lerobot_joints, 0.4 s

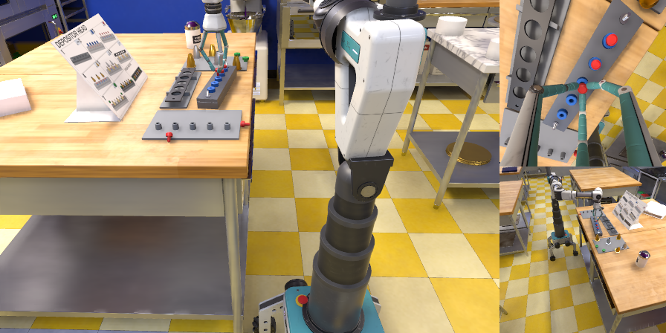R joints 62 99 -61 79 -86 90 -9, 356 -679 986, -1 0 -100, -99 17 1, 16, tips 0 -15 199, 13 7 199, -12 6 200. Torso joints 362. Base. Camera 280 666 1438, -2 -83 -56, -100 4 -2
{"j1.pos": 61.6, "j2.pos": 99.0, "j3.pos": -60.8, "j4.pos": 78.6, "j5.pos": -86.0, "j6.pos": 90.2, "j7.pos": -9.3, "grip.pos": 9, "thumb_x.pos": 0.0, "thumb_y.pos": -15.0, "thumb_z.pos": 198.8, "index_x.pos": 12.6, "index_y.pos": 7.3, "index_z.pos": 199.3, "middle_x.pos": -11.7, "middle_y.pos": 6.3, "middle_z.pos": 199.7, "t1.pos": 361.5, "forward.pos": 0.0, "left.pos": 0.0, "turn_left.pos": 0.0}

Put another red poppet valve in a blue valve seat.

{"j1.pos": 60.0, "j2.pos": 97.6, "j3.pos": -61.6, "j4.pos": 78.8, "j5.pos": -87.8, "j6.pos": 89.4, "j7.pos": -7.9, "grip.pos": 1, "thumb_x.pos": 0.0, "thumb_y.pos": -14.5, "thumb_z.pos": 198.8, "index_x.pos": 11.2, "index_y.pos": 6.3, "index_z.pos": 198.9, "middle_x.pos": -10.1, "middle_y.pos": 5.5, "middle_z.pos": 199.2, "t1.pos": 361.5, "forward.pos": 0.1, "left.pos": 0.0, "turn_left.pos": 0.0}
